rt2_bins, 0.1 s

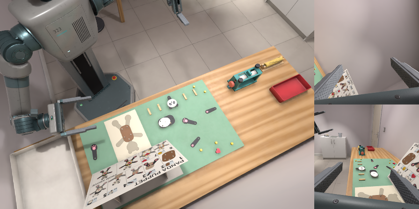R 455 -194 244, 50 85 -15, 85 -52 -9, 128. L 436 445 384, 81 -50 29, -34 -1 94, 128. Base. Camera 859 -204 1005, -26 29 -92, 73 69 1

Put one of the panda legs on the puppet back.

0 128 128 128 128 128 128 0 127 125 121 157 117 129 0 128 128 128
